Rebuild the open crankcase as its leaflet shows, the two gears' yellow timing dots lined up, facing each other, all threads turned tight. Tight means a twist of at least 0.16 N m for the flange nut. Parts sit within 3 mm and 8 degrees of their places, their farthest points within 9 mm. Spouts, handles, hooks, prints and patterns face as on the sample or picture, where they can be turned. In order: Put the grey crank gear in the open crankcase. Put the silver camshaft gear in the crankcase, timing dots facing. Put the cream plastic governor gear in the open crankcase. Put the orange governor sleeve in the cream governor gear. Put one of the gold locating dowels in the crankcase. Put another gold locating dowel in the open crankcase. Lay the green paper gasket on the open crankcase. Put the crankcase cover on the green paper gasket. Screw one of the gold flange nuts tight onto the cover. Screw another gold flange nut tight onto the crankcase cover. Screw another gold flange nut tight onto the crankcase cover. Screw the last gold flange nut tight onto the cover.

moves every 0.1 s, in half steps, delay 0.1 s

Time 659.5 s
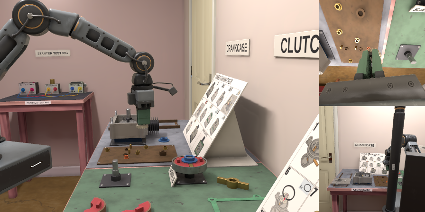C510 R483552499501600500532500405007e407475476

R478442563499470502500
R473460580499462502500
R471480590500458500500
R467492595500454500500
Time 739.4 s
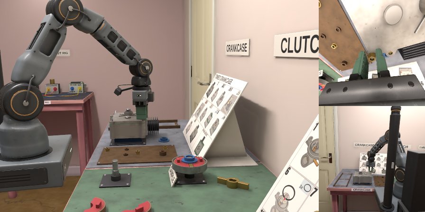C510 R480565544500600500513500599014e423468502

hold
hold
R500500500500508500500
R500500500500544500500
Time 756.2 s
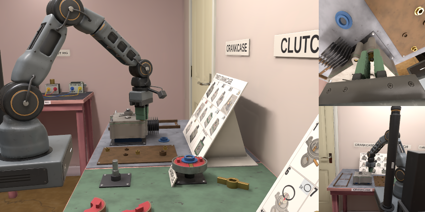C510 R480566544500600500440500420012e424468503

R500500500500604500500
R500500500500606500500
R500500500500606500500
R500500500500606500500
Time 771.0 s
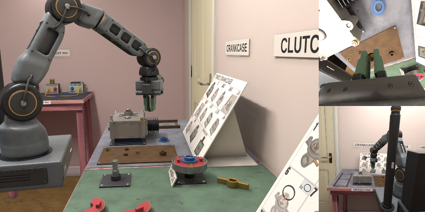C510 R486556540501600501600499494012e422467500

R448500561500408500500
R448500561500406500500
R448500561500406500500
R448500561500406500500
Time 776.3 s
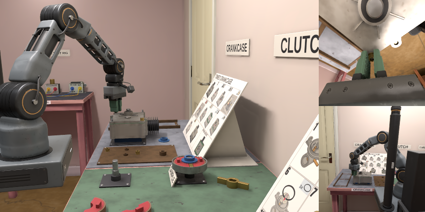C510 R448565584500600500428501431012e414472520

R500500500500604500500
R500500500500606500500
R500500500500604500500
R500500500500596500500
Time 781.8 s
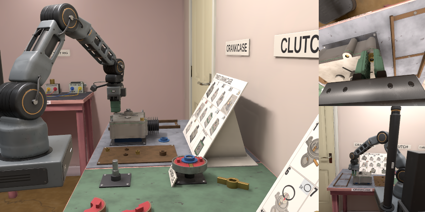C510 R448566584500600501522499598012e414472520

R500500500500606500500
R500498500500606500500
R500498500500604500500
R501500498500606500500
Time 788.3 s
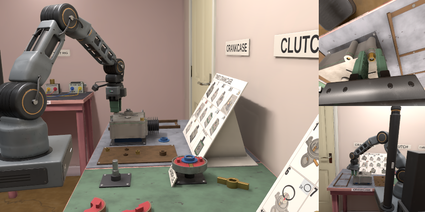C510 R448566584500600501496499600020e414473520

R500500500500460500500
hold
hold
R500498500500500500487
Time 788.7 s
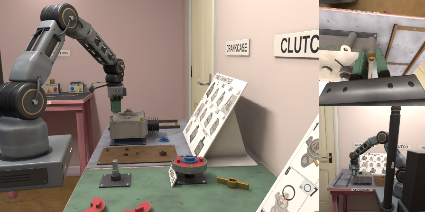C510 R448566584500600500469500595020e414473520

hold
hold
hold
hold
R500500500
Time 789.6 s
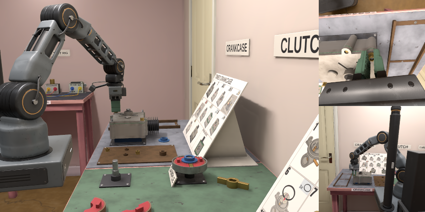C510 R448565584500600501512499599012e414472520

R500500500500606500500
R500500500500606500500
R500500500500604500500
R500500500500606500500
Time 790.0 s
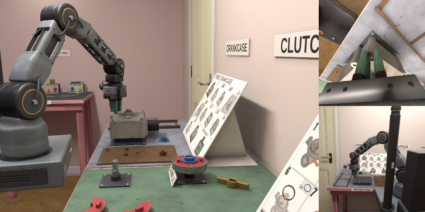C510 R448565584500600501573499568012e414472520

R500500500500608500500
R500500500500604500500
R500500500500604500500
R500500500500606500500
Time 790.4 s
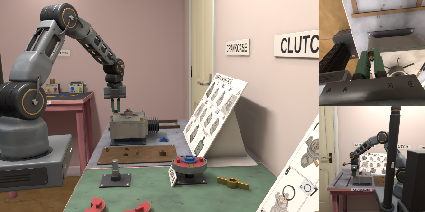C510 R448566584500600501600500495012e414472520

R500500500500606500500
R500500500500606500500
R498500499500608500500
R498500499500606500500
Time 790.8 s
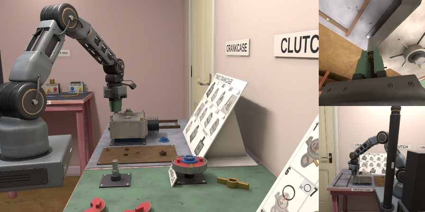C510 R448566584501600501557500418012e414472520

R498500499500604500500
R500500500500606500500
R500500500500608500500
R500500500502606501500
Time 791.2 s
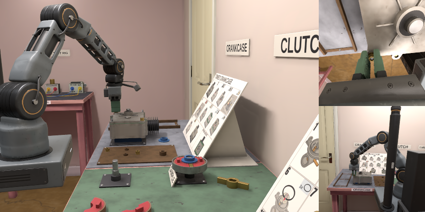C510 R448566584501600500490500400012e414473520

R500500500502606501500
R500500500500606500500
R500500500500606500500
R500500500500606500500
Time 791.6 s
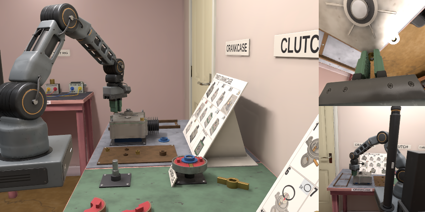C510 R448566584500600500421501438012e414473520

R500500500500606500500
R500500500500606500500
R500500500500580500500
R500500500500538500500
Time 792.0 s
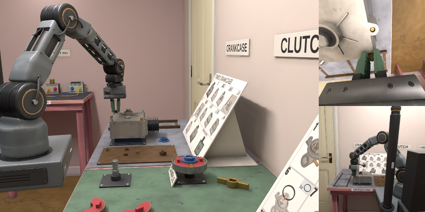C510 R448566584500600500401500511012e414473520

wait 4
R500502500
hold
hold
R500502500500500500510
R500502500500500500508
hold
hold
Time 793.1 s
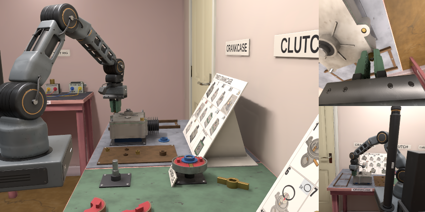C510 R448566584500600500402500521012e414473520

hold
hold
hold
hold
R500500500500476500500
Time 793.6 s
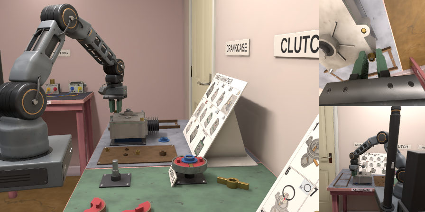C510 R448566584500600500402500521020e414473520

R500500500500434500500
R500500500500406500500
R500500500500396500500
R500500500500392500500
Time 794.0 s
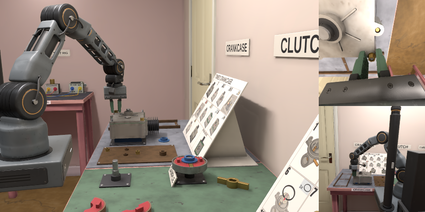C510 R448566584501600500413501450020e414473520

R500500500500394500500
R500500500500394500500
R501500498500396500500
R501500498500394500500
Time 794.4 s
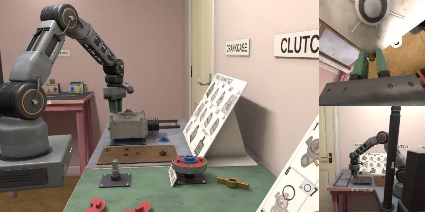C510 R448566584501600501476501403020e414473520

R500500500500394500500
R498500499500394500500
R498498499499394502500
R500498500500394500500
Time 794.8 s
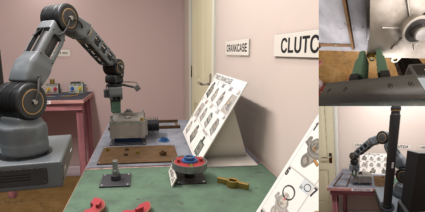C510 R448566584500600500546500411020e414473520

R502500501500396500500
R500500500500396500500
R500500500500396500500
R500500500500396500500
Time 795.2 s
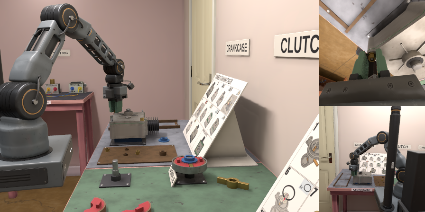C510 R448566584500600501595500470020e414473520

R500500500500394500500
R500500500500394500500
R501500498500394500500
R500500500500394500500
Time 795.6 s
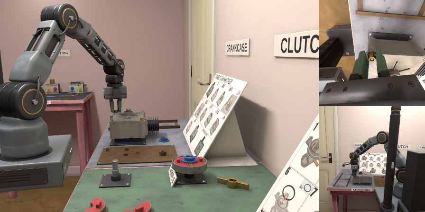C510 R448566584500600500582500557020e414473520

R500500500500394500500
R500500500500396500500
R500500500500394500500
R500500500501394498500
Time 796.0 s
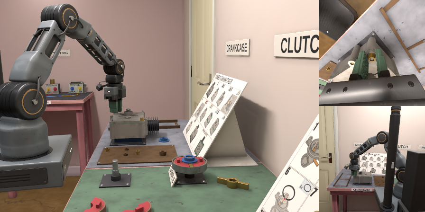C510 R448566584500600500525500597020e414473520

R500500500501396498500
R500500500500418500500
R500500500499462502500
R501500498500492500500
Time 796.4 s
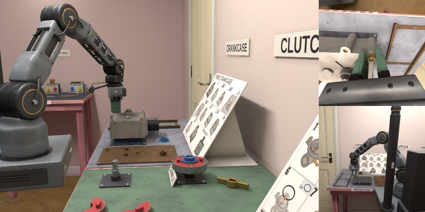C510 R448566584500600500469500595020e414473520

hold
R500498500500500500487
hold
hold
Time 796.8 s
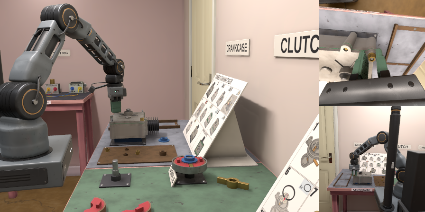C510 R448566584500600500469500595020e414473520

hold
hold
hold
hold
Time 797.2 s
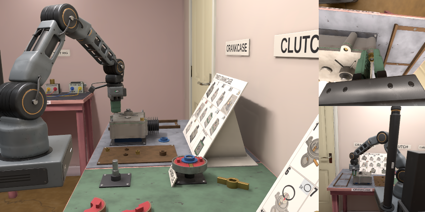C510 R448566584500600500469500595012e414473520

hold
R500500500500524500500
R500500500500568500500
R500500500500596500500
R500500500500604500500
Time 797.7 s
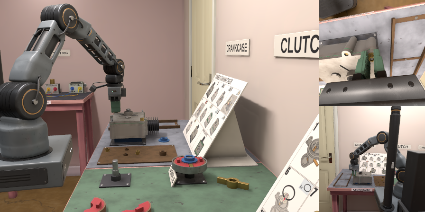C510 R448566584500600500511500599012e414473520

R500500500500606500500
R500500500500606500500
R500500500500606500500
R500500500500606500500
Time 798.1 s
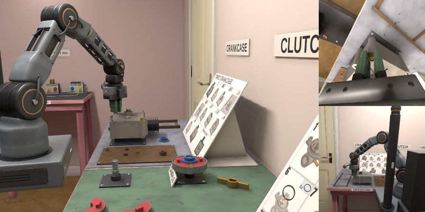C510 R448566584500600500580500560012e414473520

R500500500500604500500
R500500500500606500500
R500500500500604500500
R500500500500604500500
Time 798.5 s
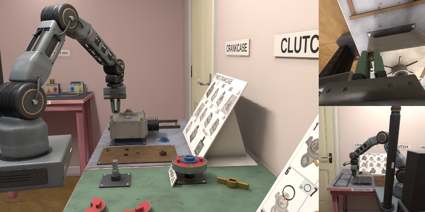C510 R448566584500600501599500485012e414473520

R500500500500606500500
R500500500500608500500
R500500500500608500500
R500500500500606500500
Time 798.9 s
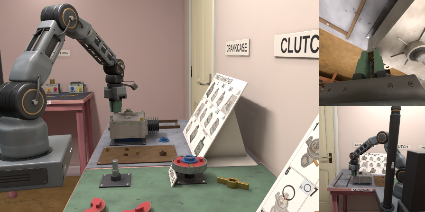C510 R448566584500600501557500418012e414473520

R500500500500606500500
R500500500500606500500
R500500500500606500500
R500500500500606500500
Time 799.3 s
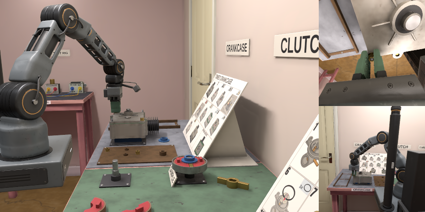C510 R448566584500600501471501404012e414473520

R500500500500606500500
R500500500500606500500
R500500500500606500500
R500500500500604500500
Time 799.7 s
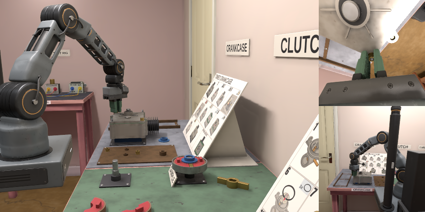C510 R448566584500600501416501446012e414473520

R500500500500606500500
R500500500500606500500
R500500500500582500500
R500500500500540500500
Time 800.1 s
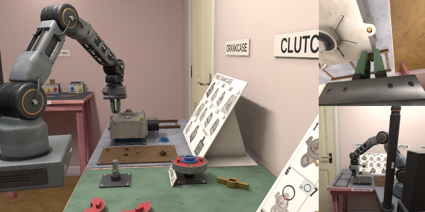C510 R448566584501600500402500520012e414473520

hold
hold
R500500500500500500510
R500500500500500500508
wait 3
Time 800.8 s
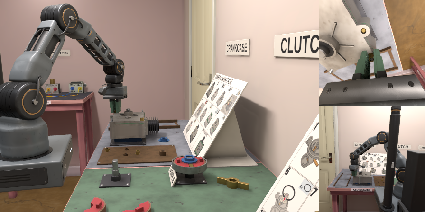C510 R448566584501600500402500521018e414473520

hold
R500500500500492500500
R500500500500454500500
R500500500500416500500
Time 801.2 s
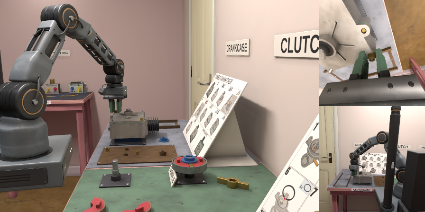C510 R448566584501600500400501506020e414473520

R500500500500398500500
R500500500500394500500
R500500497500396500500
R500500497500396500500
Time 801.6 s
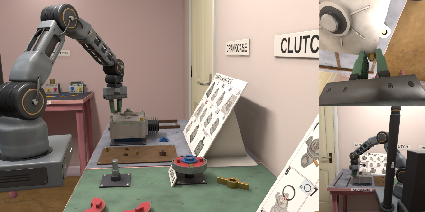C510 R448566584501600501425501434020e414473520

R500500500500394500500
R500500500500394500500
R500500500500394500500
R500498500500394500500
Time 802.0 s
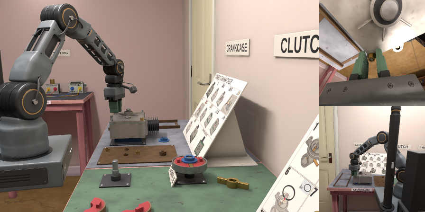C510 R448566584501600501486501401020e414473520

R500500500500394500500
R500500500500396500500
R500500500500394500500
R500500500500394500500
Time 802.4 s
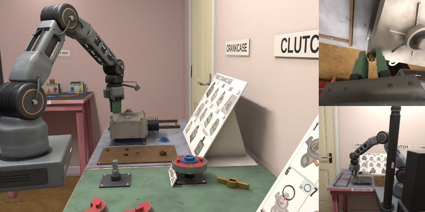C510 R448566584500600501562501422020e414473520

R501500498500396500500
R501500498500396500500
R500500500498394499500
R500500500498392499500
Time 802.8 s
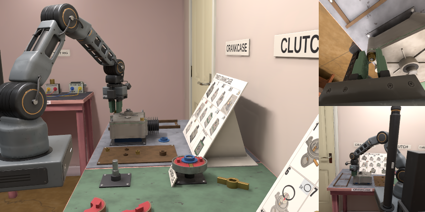C510 R448566584500600500600500500020e414473520

R500500500500394500500
R500500500502394501500
R500500500500396500500
R500498500500394500500
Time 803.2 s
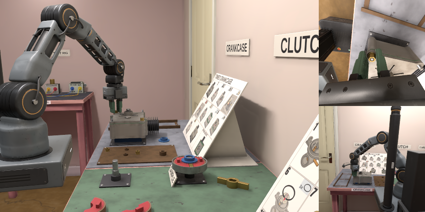C510 R448566584500600501576500565020e414473520

R500498500500396500500
R500500500501396498500
R500500500500394500500
R500500500500400500500
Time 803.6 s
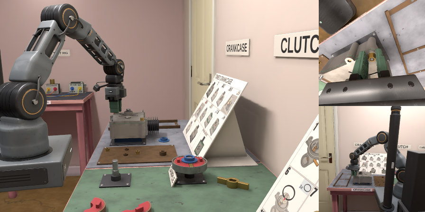C510 R448566584500600500496500600020e414473520

R500500500500440500500
R500500500500478500500
hold
R501500498500502500487
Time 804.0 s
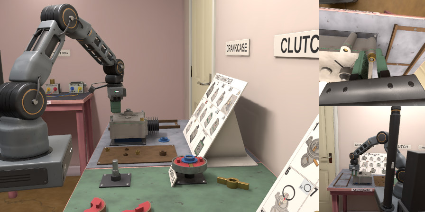C510 R448566584500600500468500595020e414473520

hold
hold
hold
hold
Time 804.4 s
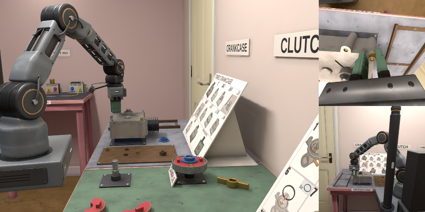C510 R448566584500600500469500595017e414473520

hold
R500500500
hold
R500500500500506500500
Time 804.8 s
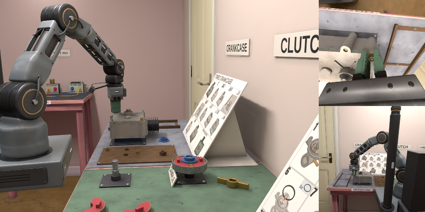C510 R448566584500600500469500595012e414473520

R500500500500542500500
R500500500500582500500
R500500500500600500500
R500500500500604500500
